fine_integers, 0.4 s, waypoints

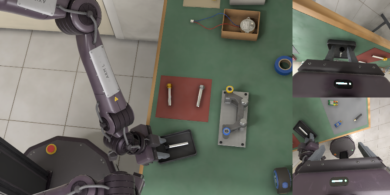R 433 -110 201, -1 0 -100, -21 -98 0, 110. L 473 99 22, 50 18 -85, -35 94 0, 39. Camera 629 -277 1383, -16 36 -92, 98 14 -11
43344,-11020,20065,-31213,3372,84,11000,47304,9865,2157,-4577,25439,1277,3856

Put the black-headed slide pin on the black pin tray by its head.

43349,-11015,20065,-31216,3372,80,11000,47274,9860,2627,-4573,25419,1283,4101
